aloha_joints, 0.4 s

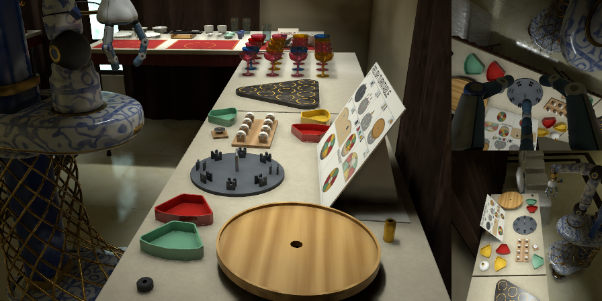R joints 20 -10 -11 119 -2 71 -121, 307 -163 329, 0 0 -100, 0 100 0, 49, tips 0 -33 146, 28 16 147, -28 16 147. Torso joints 514. Base. Camera 863 -1170 574, -27 88 -39, 96 28 -2
[0.357, -0.173, -0.197, 2.074, -0.035, 1.236, -2.111, 0.35, 0.000, -0.033, 0.146, 0.028, 0.016, 0.147, -0.028, 0.016, 0.147, 0.514, 0.000, 0.000, 0.000]

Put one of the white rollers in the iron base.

[0.358, -0.174, -0.197, 2.075, -0.036, 1.237, -2.111, 0.35, 0.000, -0.033, 0.147, 0.029, 0.017, 0.147, -0.029, 0.017, 0.147, 0.514, 0.015, -0.005, 0.111]
